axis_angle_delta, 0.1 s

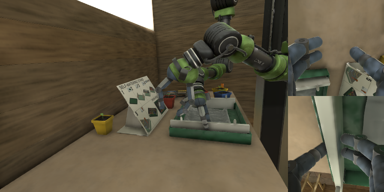R 371 109 62, -13 28 -95, -49 -85 -18, 15, tips 0 -18 145, 12 15 146, -12 14 146. L 560 245 203, 33 -9 -94, 85 -41 34, 41, tips 0 29 145, 12 -28 147, -12 -28 147. Base. Camera 694 709 356, -11 -97 -22, -99 13 -9

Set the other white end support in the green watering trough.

right position: 0.7 -0.7 2.3; rotation: -0.38 -0.12 0.92 1.9; gripper: 4.2; thumb: 0.0 -1.7 0.1; index: 0.0 1.6 0.0; middle: 0.0 1.7 0.1
left position: 0.0 0.0 0.0; gripper: 4.1; thumb: 0.0 0.0 0.0; index: 0.0 0.0 0.0; middle: 0.0 0.0 0.0
